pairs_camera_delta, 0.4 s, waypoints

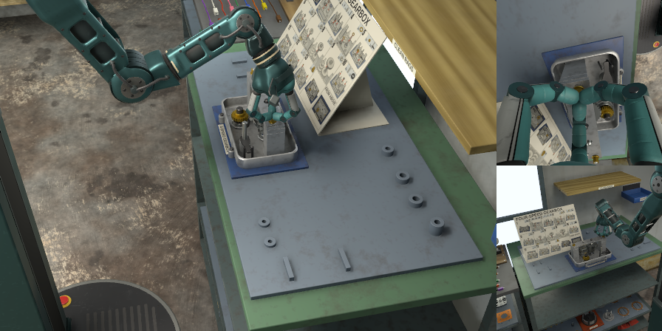R 55 -105 1528, 1 74 67, -87 -33 37, 2, tips 0 -10 133, 8 4 133, -8 5 133. Base. Camera 1941, -1 -75 -66

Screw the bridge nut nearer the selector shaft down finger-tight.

position x=+1 y=-2 z=-1 rotation rx=-0.1 ry=+30.6 rz=+27.4 grip=-2 thumb thumb_x=+0 thumb_y=+1 thumb_z=+0 index index_x=-2 index_y=-1 index_z=+0 middle middle_x=+3 middle_y=-1 middle_z=+0 | base forward=+0 left=+0 turn_left=+0.0
